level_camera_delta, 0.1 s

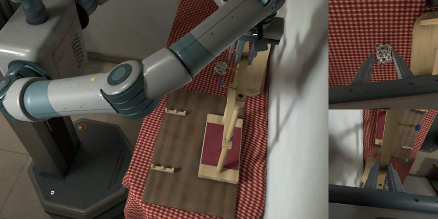R 220 658 661, 5 97 25, -98 0 20, 21. L 256 1043 1065, 0 100 0, 98 0 -20, 51. Base. Camera 1113, 0 80 59, 100 0 0

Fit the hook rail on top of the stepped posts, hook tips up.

R500515499500500500479 L500500500 B500500500
